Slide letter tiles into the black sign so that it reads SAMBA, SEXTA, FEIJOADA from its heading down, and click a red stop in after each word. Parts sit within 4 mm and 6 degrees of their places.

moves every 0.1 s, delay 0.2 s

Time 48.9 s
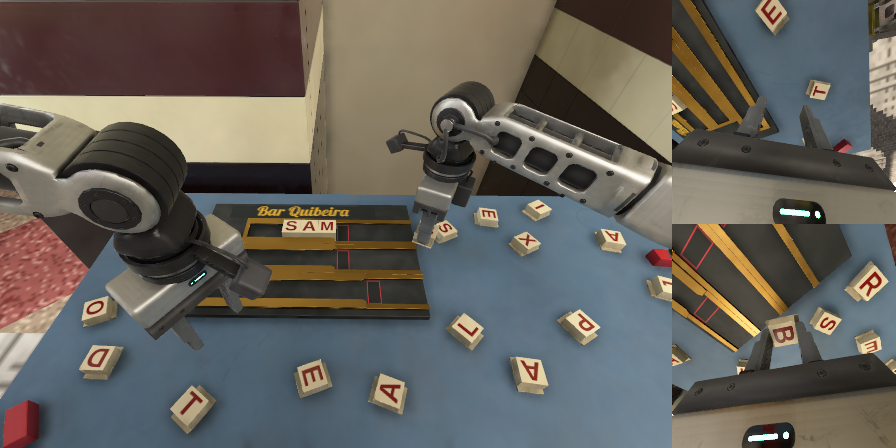C545 R536600346500600499542501591033e589552298 L465588296500600500441500420048e395515287 E500546

R455503515501481501500
R467506511500486500500
R481510507500492500500
R491514504501496501500
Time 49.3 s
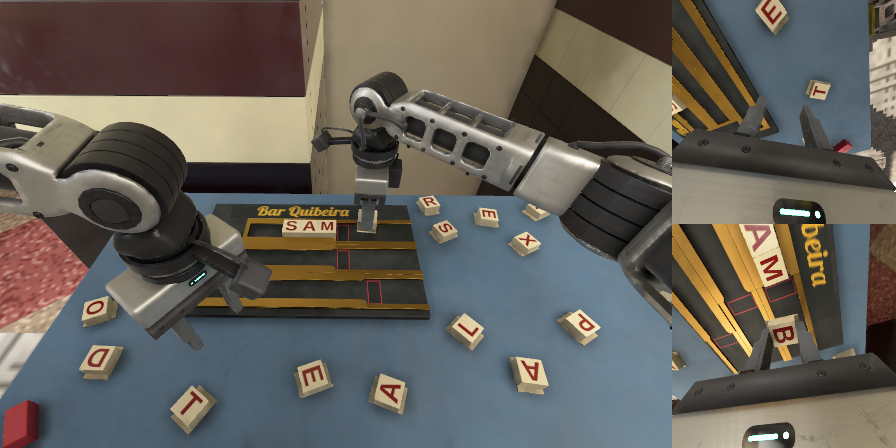C545 R513601354500600500509500600033e567549306 L465588296500600500441500420048e396515287 E500546

R498515501
R500513500500500500500
R500508500
R500504500
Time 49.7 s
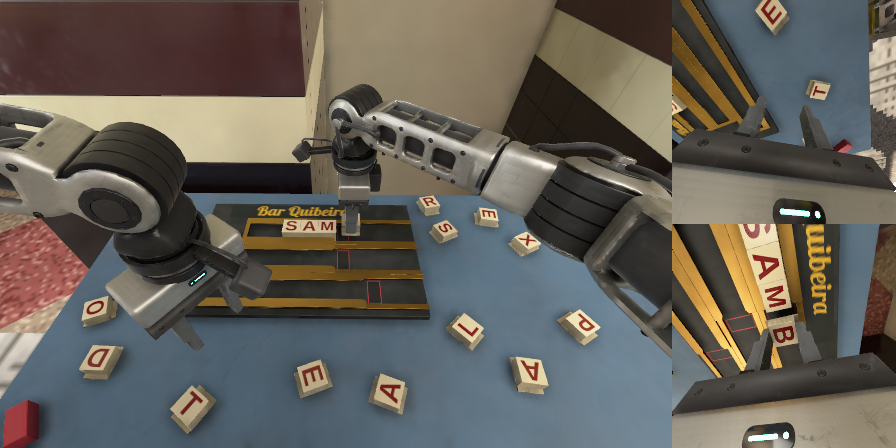C545 R507606356500600500500500600033e560550306 L465588296500600500441500420048e395515287 E500546

hold
hold
R500500500
hold
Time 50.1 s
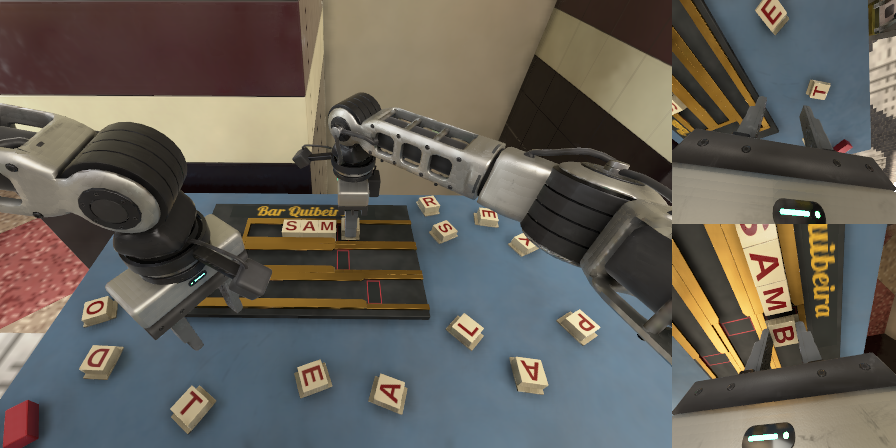C545 R507608356500600500501500600033e560551306 L465588296500600500441500420048e395515287 E500546

hold
R500501500
R500503500500499500500
R500505500
R500506500
hold
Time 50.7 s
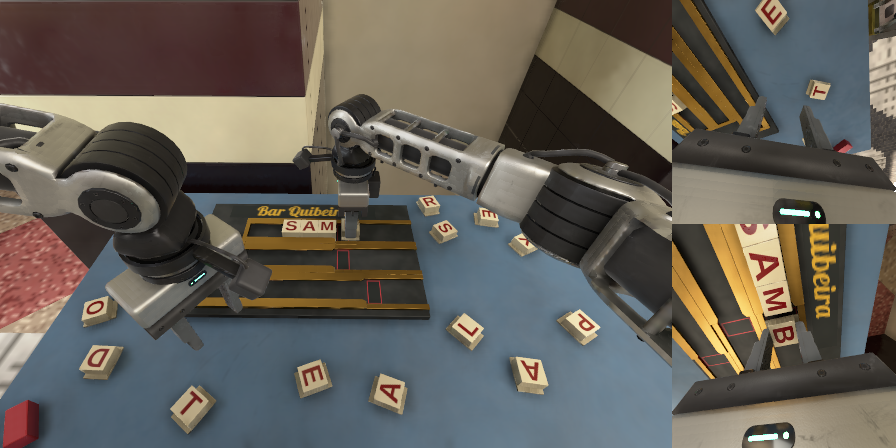C545 R507609356500600500500500600033e559551306 L465588296500600500441500420048e395515287 E500546

hold
L500500500
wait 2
R494502501
R487502501
R480502500
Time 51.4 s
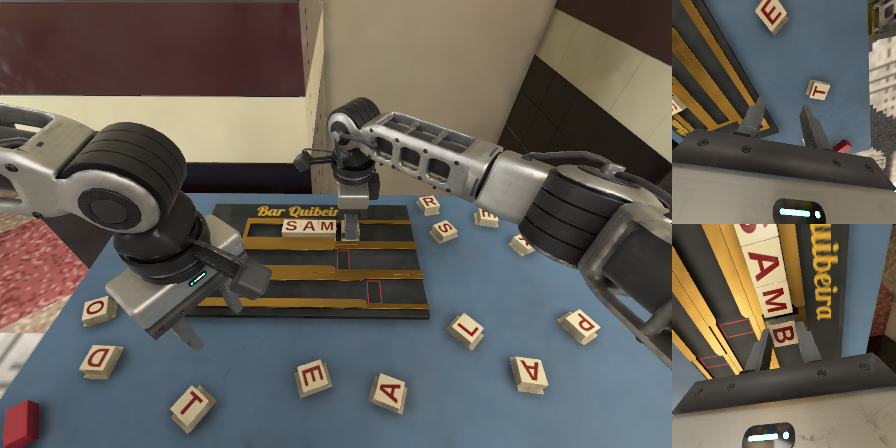C545 R507610356500600500500500600033e559552306 L465588296500600500441500420048e395515287 E500546

R478502500
R481501500
R485501500
R492501500
